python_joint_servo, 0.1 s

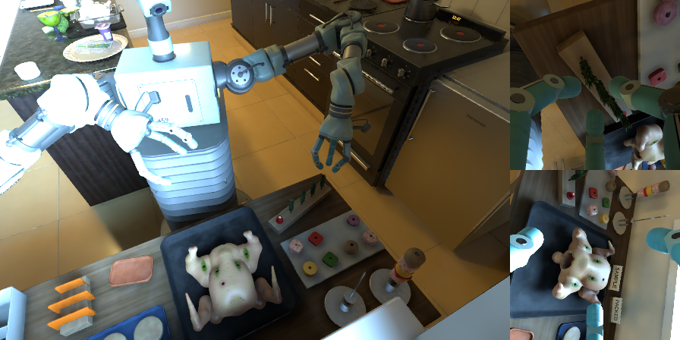R joints 91 29 -53 129 -120 88 -116, 397 42 281, 28 74 -62, 89 4 45, 100, tips 0 -58 147, 50 29 147, -50 29 147. L joints 38 109 -34 128 -96 76 37, 335 437 120, 30 -16 -94, 82 55 17, 30, tips 0 23 147, 20 -11 147, -20 -11 147. Torso joints 289. Base. Camera 883 160 739, -67 7 -74, 15 99 -4
right.servo_j([1.592, 0.502, -0.932, 2.249, -2.093, 1.544, -2.030])
right.gripper.move(0.100)
right.move_thumb(0.000, -0.058, 0.147)
right.move_index(0.050, 0.029, 0.147)
right.move_middle(-0.050, 0.029, 0.147)
left.servo_j([0.660, 1.901, -0.596, 2.228, -1.676, 1.335, 0.639])
left.gripper.move(0.030)
left.move_thumb(0.000, 0.023, 0.147)
left.move_index(0.020, -0.011, 0.147)
left.move_middle(-0.020, -0.011, 0.147)
torso.move(0.289)
base.move(0.000, 0.000, 0.000)

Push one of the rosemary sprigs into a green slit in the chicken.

right.move_thumb(0.000, -0.059, 0.147)
right.move_middle(-0.051, 0.029, 0.146)
left.servo_j([0.656, 1.892, -0.611, 2.240, -1.695, 1.316, 0.670])
left.gripper.move(0.025)
left.move_thumb(0.000, 0.020, 0.146)
left.move_index(0.017, -0.009, 0.146)
left.move_middle(-0.017, -0.009, 0.146)
base.move(0.000, 0.000, -0.001)
